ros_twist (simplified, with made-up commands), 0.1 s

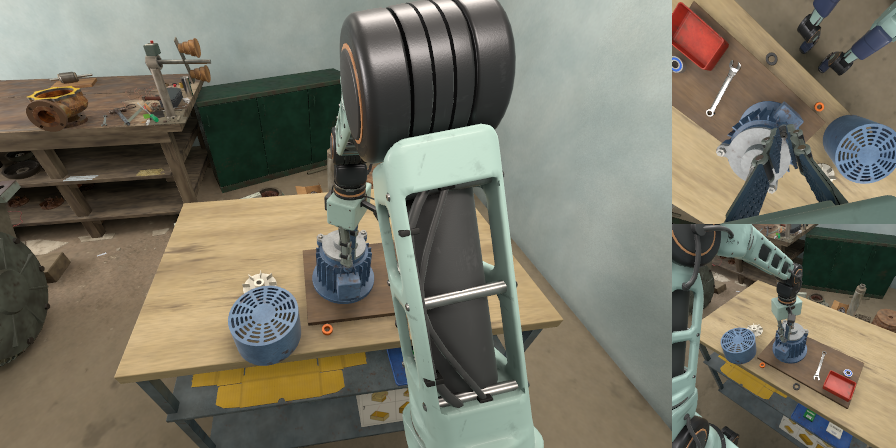R 507 38 178, -1 -1 -100, -85 53 0, 12. Base. Head -7 40. Camera 4 125 710, 76 -9 -65, -11 -99 0

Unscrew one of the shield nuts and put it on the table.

twist: {linear: {x: 0.000, y: 0.000, z: 0.000}, angular: {x: 0.03, y: 0.01, z: 2.00}}
gripper: {position: 0.000}
cmd_vel: {linear: {x: 0.000, y: 0.000}, angular: {z: 0.00}}
head: {pan: 0.00, tilt: 0.00}
